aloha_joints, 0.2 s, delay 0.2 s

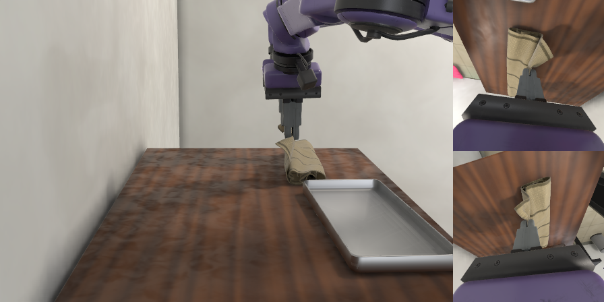R joints 107 45 74 106 -42 -87 -19, 471 -114 83, -8 25 -97, -98 -18 4, 2. L joints 104 34 79 108 -52 -82 16, 449 20 86, 1 -26 -97, 98 18 -4, 3. Torso joints 646. Base. Camera 352 1038 280, 20 -95 -22, -98 -21 0
[1.812, 0.593, 1.387, 1.893, -0.916, -1.430, 0.282, 0.03, 1.870, 0.793, 1.285, 1.845, -0.732, -1.525, -0.332, 0.02, 0.646, 0.000, 0.000, 0.000]

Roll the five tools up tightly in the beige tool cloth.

[1.875, 0.617, 1.400, 2.095, -0.904, -1.406, 0.452, 0.06, 1.952, 0.940, 1.269, 2.095, -0.710, -1.546, -0.216, 0.00, 0.646, 0.000, 0.000, 0.000]
